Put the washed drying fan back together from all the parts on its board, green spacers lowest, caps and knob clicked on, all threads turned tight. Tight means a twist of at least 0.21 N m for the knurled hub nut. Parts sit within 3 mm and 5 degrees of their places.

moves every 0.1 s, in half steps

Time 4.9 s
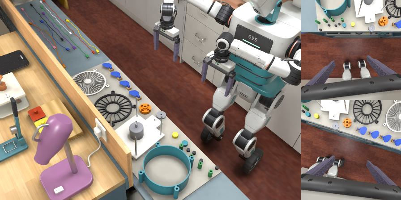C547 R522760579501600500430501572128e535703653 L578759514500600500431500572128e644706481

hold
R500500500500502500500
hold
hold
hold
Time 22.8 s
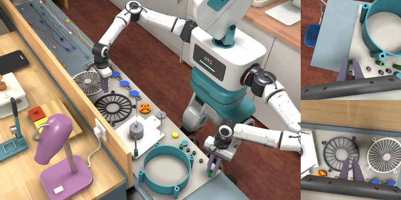C547 R441794545500600500447500585014e479712608 L569812430486597479418500557017e647732415

L498482502500500500493
L497464504500498500504
L490440510
Re500498500 L478422520500496500500e469474490
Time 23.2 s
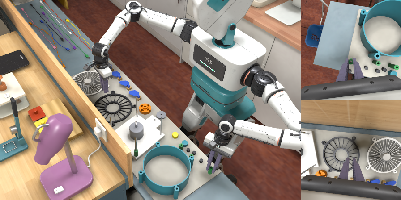C547 R441794545500600500447500585014e479712608 L568804431486597479417500556017e646730415

L465420534500494500500
L457424544500494500500
L447432553500496498500
L442440558500496498500
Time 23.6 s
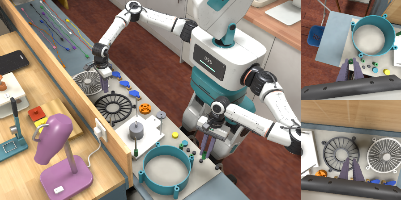C547 R441794545500600500447500585014e479711608 L559787440487597478415501552017e629723412

L437448561502494500500e393460504
L436454565502494502500
L436458567500496502500
L432462566500496500500
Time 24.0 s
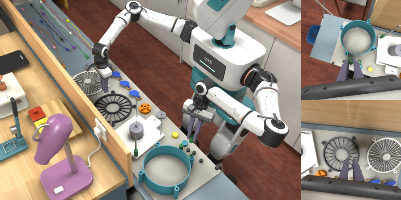C547 R441794545500600500447500585014e479712608 L545776455488597478413500549017e604715415

L432466568502494500500
L431470570502494502500
L429472570500496502500
L429476570500496500500
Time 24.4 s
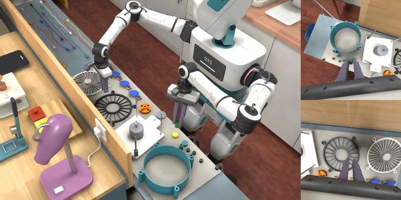C547 R441794545500600500447500585014e479712608 L529769470490597478411501545017e582709425

L432478566500496502500
L439480561502496502500e441476560
L454486548e462470550
L470494529500498502500e481470535
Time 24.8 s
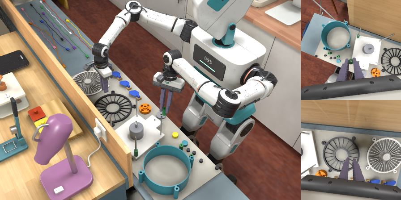C547 R441794545500600500447500585014e479711608 L516765483491597477409501542017e568704439

R500500500 L485498513e495482515
hold
hold
hold
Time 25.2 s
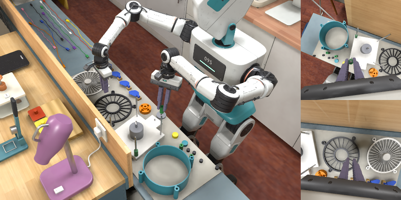C547 R441794545500600500447500584014e479712608 L514765485490597477409500541017e567701441

hold
hold
hold
L500514500
L500528500
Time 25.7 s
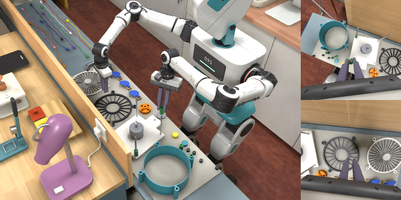C547 R441794545500600500447500585014e479712608 L514767485490597477409500541017e567702441

L500530500
L500526500
L500524500
L500526500
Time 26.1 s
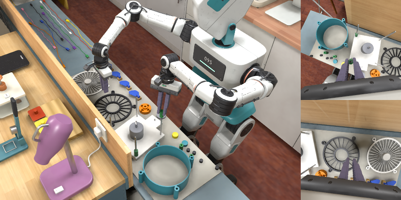C547 R441794545500600500447500585014e479712608 L514773485490597477409500542017e566705440

L500540500
L500556500
L500570500
L500578500
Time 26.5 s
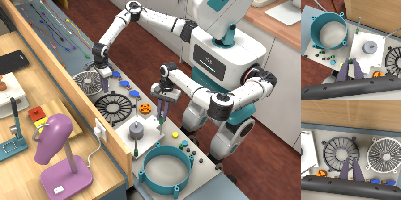C547 R441794545500600500447500585014e479712608 L514786485490597477409500541017e565711440

L500582500
L500578500
L500566500500500500500
L500552500
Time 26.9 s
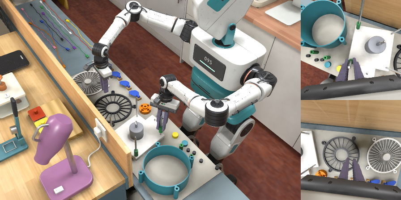C547 R441794545500600500447500585014e479712608 L514801485490597477409501541017e563720440

L500536500
L500524500500500500514
hold
L500502500
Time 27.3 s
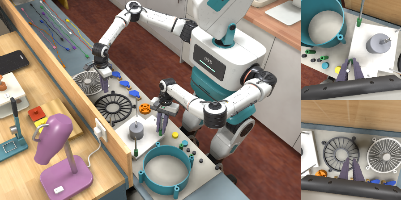C547 R441794545500600500447500585014e479712608 L514807485490597477409501541017e562723440

hold
hold
hold
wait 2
L500486500
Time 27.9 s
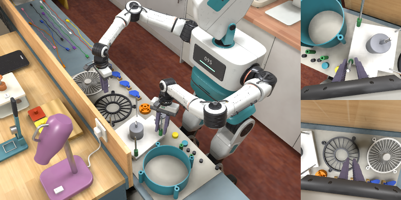C547 R441794545500600500447500585014e479712608 L514807485490597477409501541031e562723440

L500468500500500500515
L500452500
L500438500
L498420500
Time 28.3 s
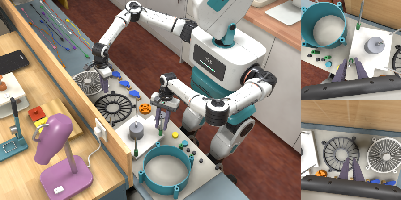C547 R441794545500600500447500585014e479712608 L514797485490597477409500542031e563718440

L500406500
L500402500
L502408498e513448505
L515432495500498500500
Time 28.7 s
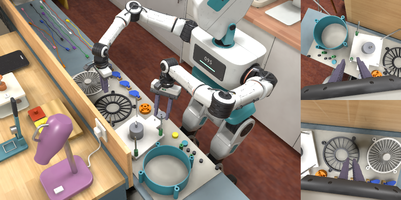C547 R441794545500600500447500585014e479712608 L514776485490597477409500541046e566707440

L531460488500496500500
L553498478500492498500
L571530471500490498500
L575554470500490500500
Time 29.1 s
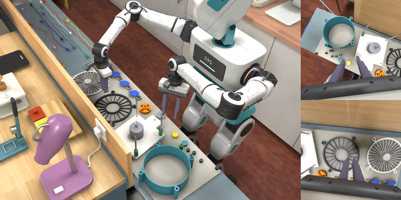C547 R441794545500600500447500585014e479712608 L526774480491597477407500537046e573705433

L572568473500490500500
L563578478500490500500
L553584480500488498500
L540588483500488498500
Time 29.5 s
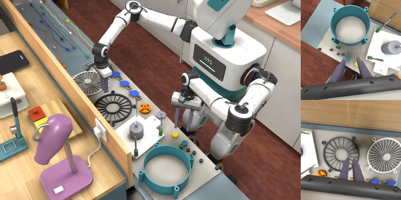C547 R441794545500600500447500585014e479712608 L538788476492597476405500530046e580713426

L529586489500492500500
L517566495500494500500
L507544497500496500500e496518501
L500522500
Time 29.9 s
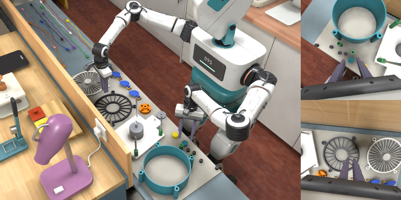C547 R441794545500600500447500585014e479712608 L544806473494597476403500524046e580722424

hold
hold
hold
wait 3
L502510500
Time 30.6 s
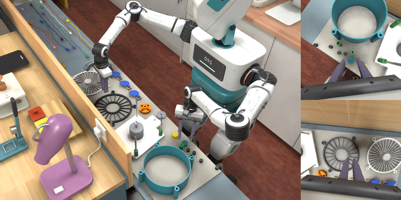C547 R441794545500600500447500585014e479712608 L544806474494597476403500524046e580722424

L502522500
L502530500
L500532500
L500528500
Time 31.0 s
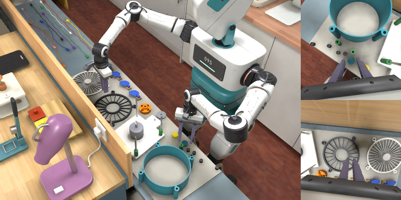C547 R441794545500600500447500585014e479712608 L544811474494597476403500524046e579725425

L500522500
L500512500
hold
hold
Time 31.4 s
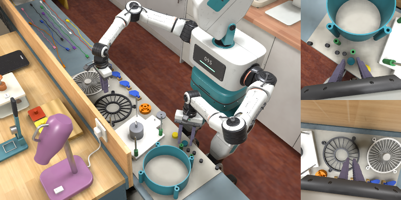C547 R441794545500600500447500585014e479712608 L544815474494597476403500524046e578727425

L500500500500498500460
L500500500500498500460
L500500500500500500460
hold
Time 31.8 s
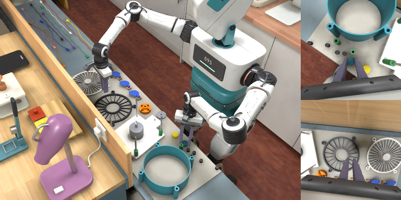C547 R441794545500600500447500585014e479712608 L544815474494597476403500523030e578727425

L500500500500500500470
hold
L500496500
L500482500
L500466500500502500500
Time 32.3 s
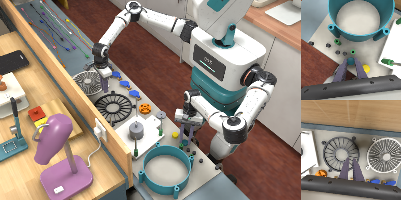C547 R441794545500600500447500585014e479712608 L544812474494597476403500523029e579726425

L498446502500508500500
L493432507502516498500
L480434519502524498500
L468444530502530498500
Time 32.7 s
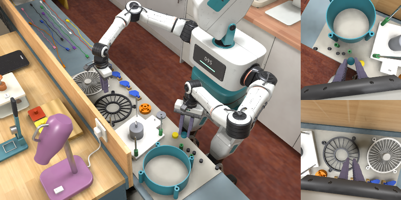C547 R441794545500600500447500585014e479712608 L541799477491597478407500537029e580718424

L455460542500534498500
L448476549500534498500
L445488550502534500500
L445494550502534502500
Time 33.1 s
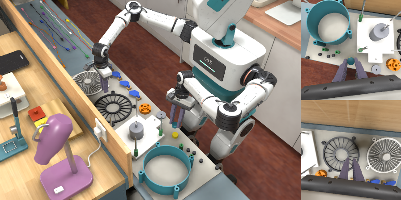C547 R441794545500600500447500585014e479712608 L530794487487598482420501560029e571716431

L445500552502534502500
L443504554502534502500e462500539
L443508552500534502500
L445512550500534502500
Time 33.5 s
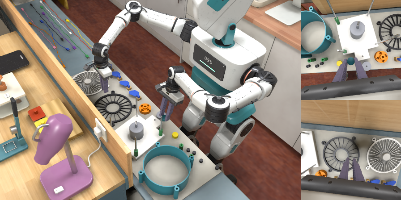C547 R441794545500600500447500585014e479711608 L517795499482597486439501579029e562716441

L450514549499532504500
L452512546499530504500
L463510533500522502500
L477506522500514502500
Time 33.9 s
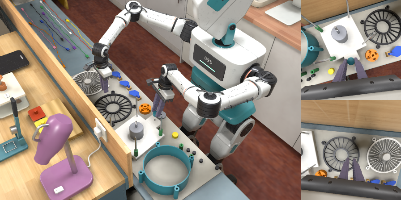C547 R441794545500600500447500585014e479711608 L508797508479597489455500590029e556719449

L490504510
hold
hold
hold
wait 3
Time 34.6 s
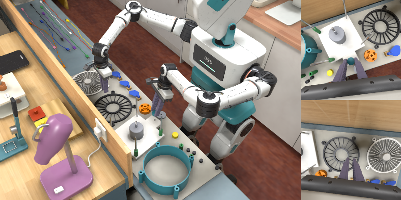C547 R441794545500600500447500585014e479712608 L507798508478597489457500590029e556719450

L500510498
L500522498
L500526500
L500526502
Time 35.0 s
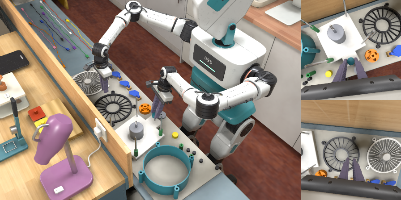C547 R441794545500600500447500585014e479712608 L507802508478597489457500590029e555721450

L502526500
L500526500
L500522500
L500520500
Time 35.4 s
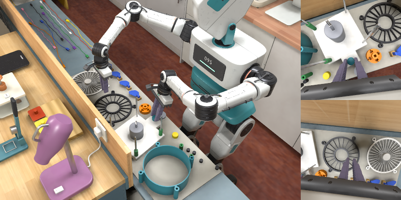C547 R441794545500600500447500585014e479712608 L507808508478597489457500590029e555724450

L500524500
L500528500
L500528500
L500534500
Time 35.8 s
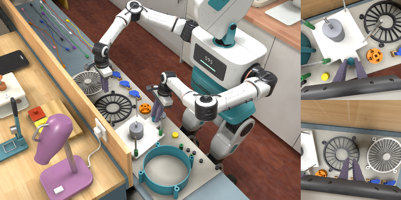C547 R442793545500600500447500585014e479711608 L507810508477597489457500590029e555725451

L500536500
L500538498
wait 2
L500528500
L500516500
